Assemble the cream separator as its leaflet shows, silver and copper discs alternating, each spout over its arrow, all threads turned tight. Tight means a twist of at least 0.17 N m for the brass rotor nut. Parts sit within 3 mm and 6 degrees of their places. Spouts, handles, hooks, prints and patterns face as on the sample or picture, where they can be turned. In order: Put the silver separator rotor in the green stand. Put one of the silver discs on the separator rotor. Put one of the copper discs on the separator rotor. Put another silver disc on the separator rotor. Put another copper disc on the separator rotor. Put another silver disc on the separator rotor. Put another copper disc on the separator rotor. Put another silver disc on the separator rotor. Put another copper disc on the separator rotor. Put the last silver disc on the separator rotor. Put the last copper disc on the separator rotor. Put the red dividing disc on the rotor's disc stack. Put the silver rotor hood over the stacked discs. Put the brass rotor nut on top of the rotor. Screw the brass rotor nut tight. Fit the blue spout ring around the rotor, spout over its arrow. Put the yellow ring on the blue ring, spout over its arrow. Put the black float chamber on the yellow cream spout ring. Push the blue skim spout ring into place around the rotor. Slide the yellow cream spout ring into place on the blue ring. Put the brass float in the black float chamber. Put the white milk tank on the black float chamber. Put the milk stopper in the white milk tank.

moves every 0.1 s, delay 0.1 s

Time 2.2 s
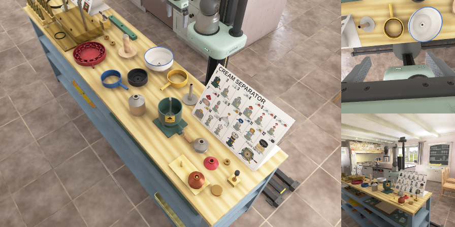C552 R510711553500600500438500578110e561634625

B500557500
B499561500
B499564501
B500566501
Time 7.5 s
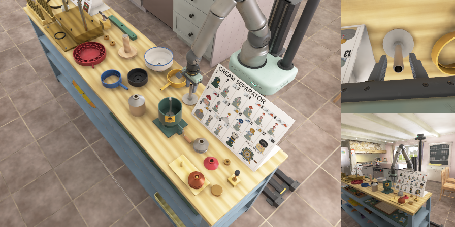C552 R527789513500600500438500578044e568651527

R500500500500500500468
hold
hold
hold
R500492500
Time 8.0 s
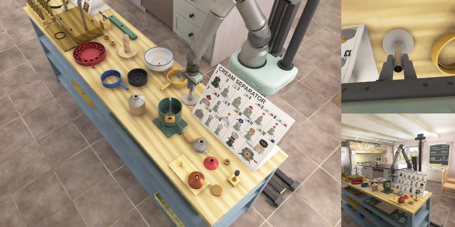C552 R527789513500600500438500578017e568651527

R500481499
R499467498
R497455496
R494451492
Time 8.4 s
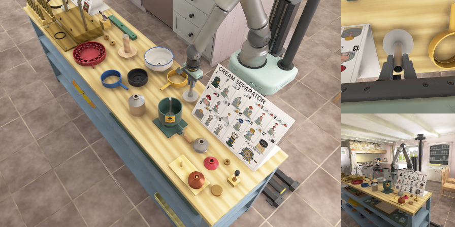C552 R526775512500600500438500578017e577645532

R492451488
R489453485
R487455482
R484459477
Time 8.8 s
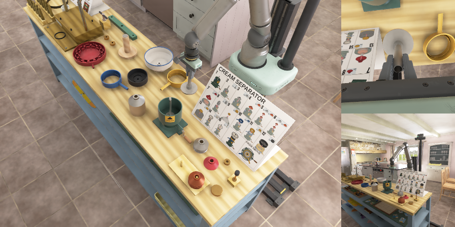C552 R523756506500600500438500578017e585641535

R481462473
R479466470
R478469467
R476472465500500500500
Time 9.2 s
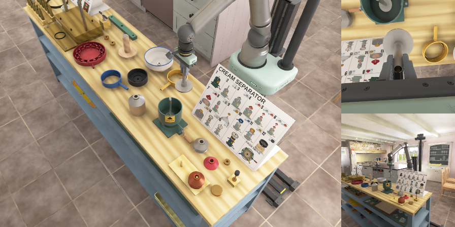C552 R513738492500600500438500578017e584642532

R476474464
R475479463
R475484464
R479497471
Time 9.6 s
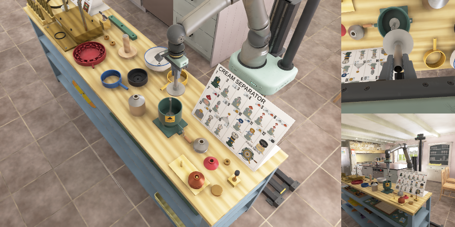C552 R502729476501600501438500578017e575648523

R486509480
R494512490
R499509497
hold
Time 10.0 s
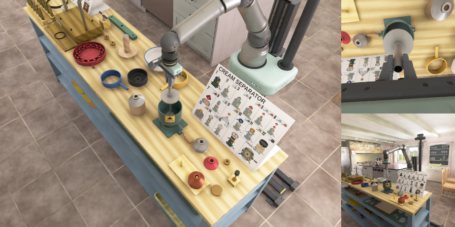C552 R498733470500600500438500578017e571652518

R500500501
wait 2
R500499500
hold
R500502500
R500505500
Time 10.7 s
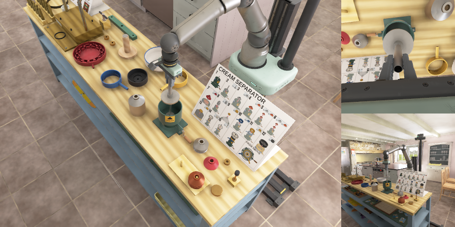C552 R498734470500600500438500578017e570653518

R500511500
R500516501
R500525500
R500535500
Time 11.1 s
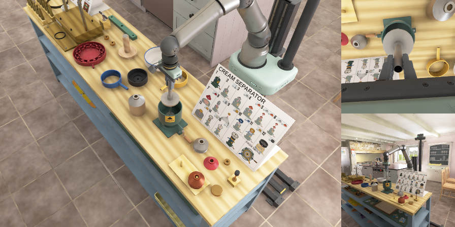C552 R498740470500600500438500578017e569654517

R500542500
R500543500
R501541500
R500536500
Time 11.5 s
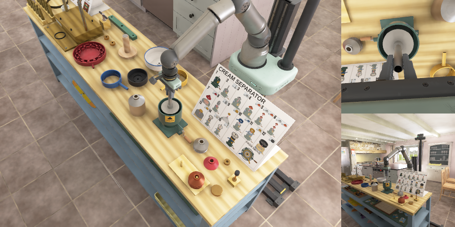C552 R498757470500600500438500578017e565658514

R500527500
R500517500
R500508500
hold
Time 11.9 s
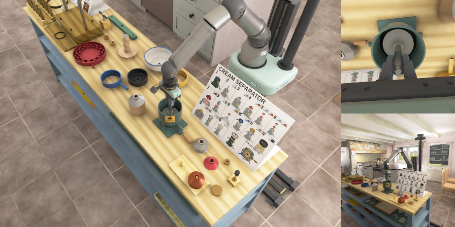C552 R498770470501600500438500578017e561662511

hold
R500500500500500500513
hold
hold
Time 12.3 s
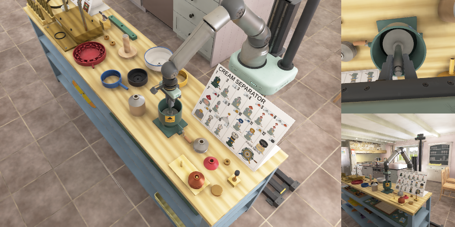C552 R498770470500600500438500578030e561662512

hold
R500496500
R500489500
R500476500
R501463500
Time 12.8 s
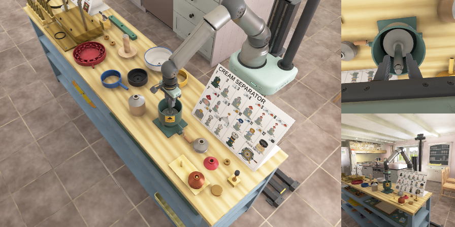C552 R498767470500600500438500578030e563660513

R508462493502502498503
R519471483504505494500
R527489474505507492504
R531509472506507491500
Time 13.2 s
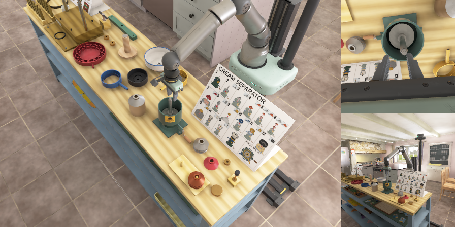C552 R503752465506600503442501582036e567659511

R532523471506507491503
R531529472506507491500
R530531474505507491503
R528532475504507491500
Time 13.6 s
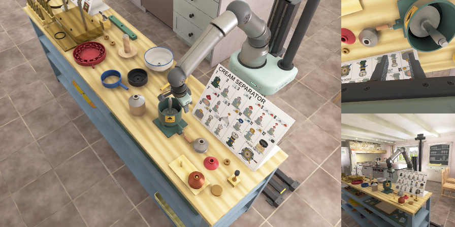C552 R518762453520597511451500587042e565668500

R527533475504507491503
R527533475504507491500
R526534477503506492500
R525536478503506492500
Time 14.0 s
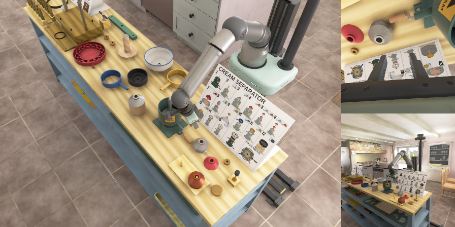C552 R530777442535593515461500592045e562681490

R521534481502505493503
R514528486501504496500
R508520492501503498500
R505514496
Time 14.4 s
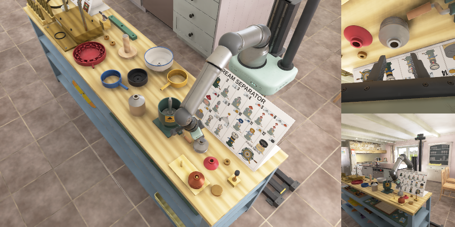C552 R538791434544589515468500595048e560692485

R502508499500500499500
hold
hold
hold
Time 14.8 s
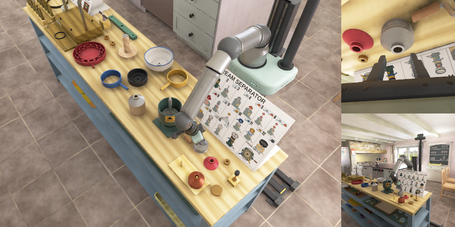C552 R539794434545588515468500595048e560693484

R500505500
R500510500
R500510500
R500507500499500500500
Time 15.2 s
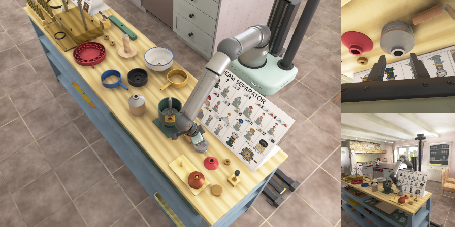C552 R539797434545588515468500595048e560695483

R500504500
hold
hold
R500500501500500500460
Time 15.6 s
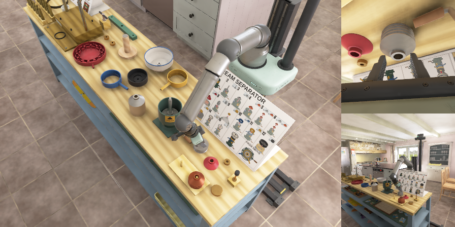C552 R539798434545588515468501595048e559696484

R500500500500500500460
R500500500500500500470
R500500500
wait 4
R500491500e505494499
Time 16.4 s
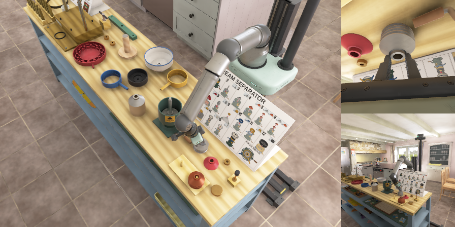C552 R539798434545588515468501595028e559696484

R499480500
R497466503500499501500
R493456507500498500500
R487452512500496500500
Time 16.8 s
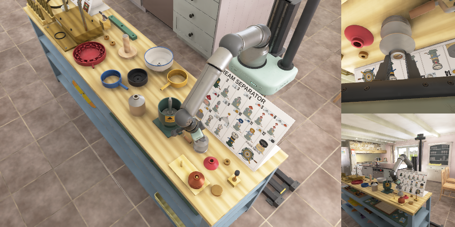C552 R537784435544589515467501594028e562687486

R482455517501494500500
R478459522501493499500
R474462526500491499500
R471465528500490500500
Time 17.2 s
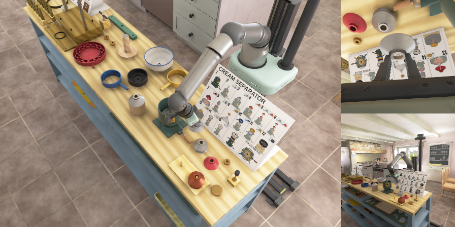C552 R529767443543588519458501591028e561680491

R469468529500490500500
R468471530500490499500
R467474532501490500500
R466477533501489500500
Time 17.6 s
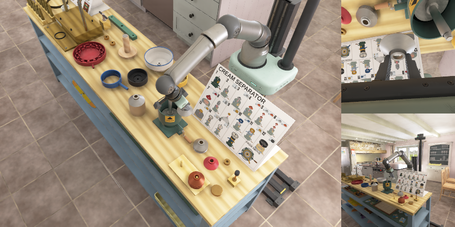C552 R513752458539588526443501582028e557676499

R466481533500489500500
R471493528500491500500
R479504521500493500500
R488510511
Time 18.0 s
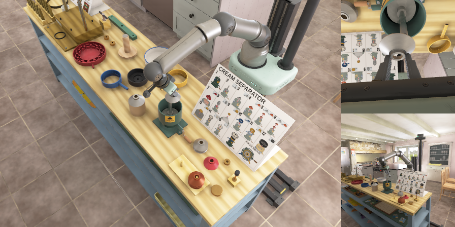C552 R500748471535588531432501573028e552678504

R495510504
R499506500500499500500
hold
hold
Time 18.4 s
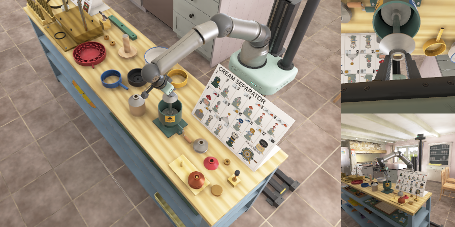C552 R499751472535588532431501572028e551679504

hold
R500508500
R500516500
R501520500
R501521500500500501500
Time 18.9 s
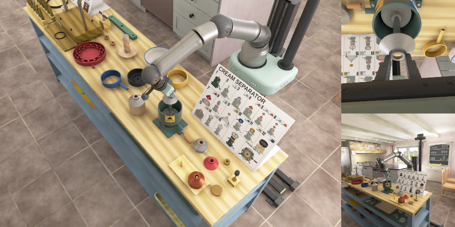C552 R499755472535588532431501572028e550680503

R500523500
R500526500
R500535500
R500543500
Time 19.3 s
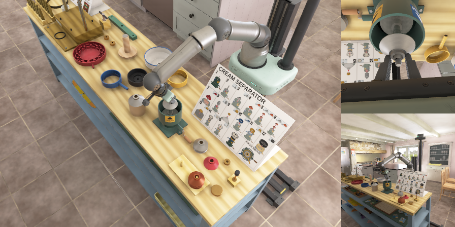C552 R499767472534588532431501572028e548685501

R499540500
R500530500
R500519500
R500511500
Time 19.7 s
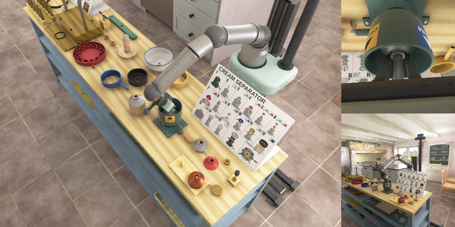C552 R499782472534588532431501572028e546691500

R500505500
hold
hold
R500500500500500500513
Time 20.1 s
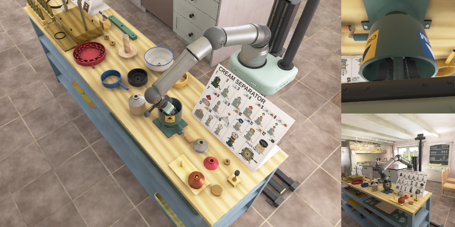C552 R499785472534588532431501572028e545692499

hold
hold
hold
R500495500
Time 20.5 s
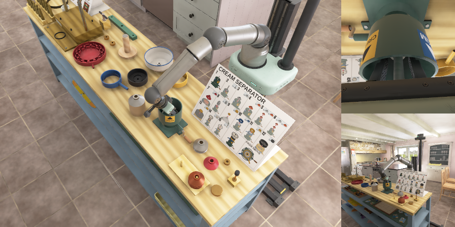C552 R499785472534588532431501572041e545692499

R500486500
R500472500
R501458499500501500500
R502450497500502500500
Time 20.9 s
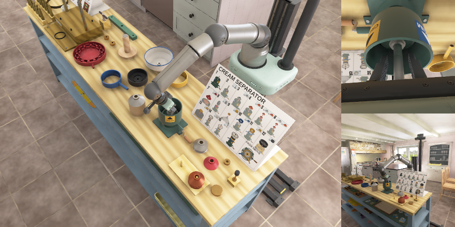C552 R499773471534589532431501573041e548686501

R503448494500504500500
R504448490500506500500
R506449485500508500500
R509455478500512500500
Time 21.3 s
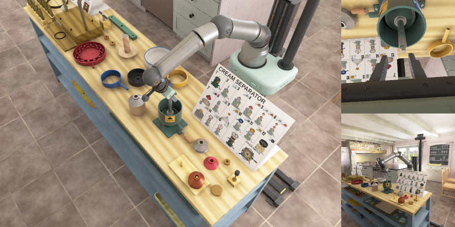C552 R501749467536589528438501579041e551679503

R511465472500516500500
R512476468500518500503
R512489466500518500500
R512500466500518500500
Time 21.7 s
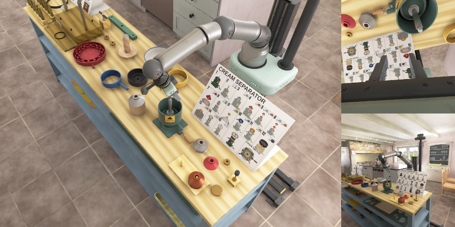C552 R506738453542589518461500592044e552681500

R512507466500518499500
R512512466500519499500
R511517466500519500500
R511520467500518501500
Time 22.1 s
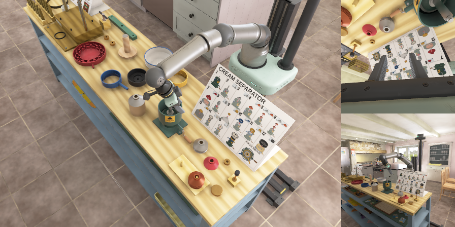C552 R512743438546589506488500599044e552687495

R511522466499518500500
R511525466499519500500
R511527467500519500500
R512526466500518500503
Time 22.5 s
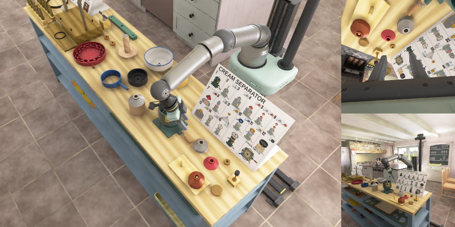C552 R517754423545589492517500599044e554691491

R511527466500518500500
R511528466499518500500
R511528466499519500500
R511529466500519500500
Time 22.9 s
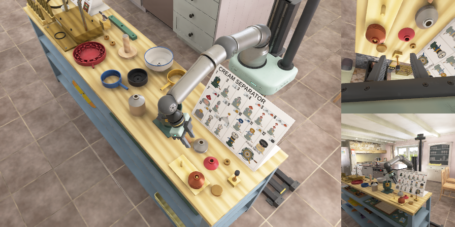C552 R522766408542589480544500590047e557696485

R511529466500518500500
R511531465499518500500
R511532465499518501500
R509532469500517500500
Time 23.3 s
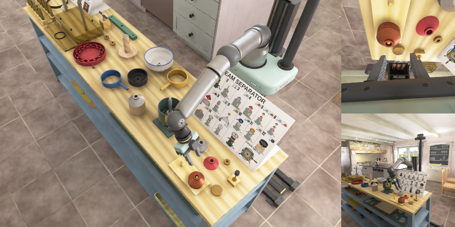C552 R527778394536588470565499576047e560702481

R508529475500514500500
R505523483499509500500
R503515491499504500500
R500509497500502501500
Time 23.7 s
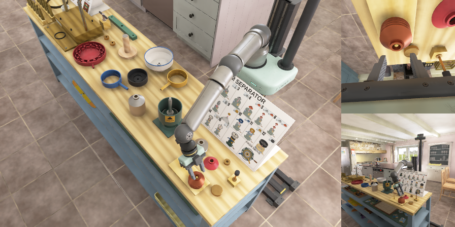C552 R530790384530588464578499563047e563712475

hold
hold
hold
hold
R500505500
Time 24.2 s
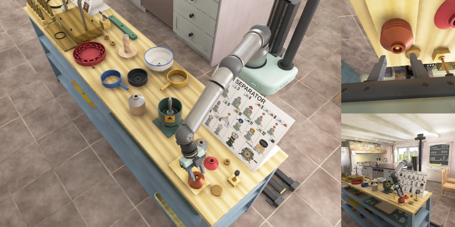C552 R530791384529589464578500562047e563712475

R499510500499500500500
R499510501
R499507501
R500504500
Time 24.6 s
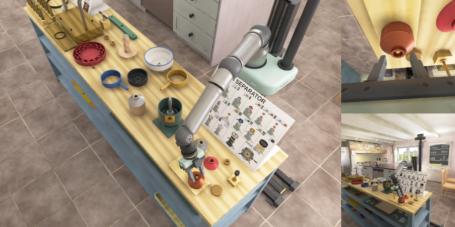C552 R529795384529588463578500562047e563714475

R500502500
hold
R500500500500499499460
R500500500500499499460
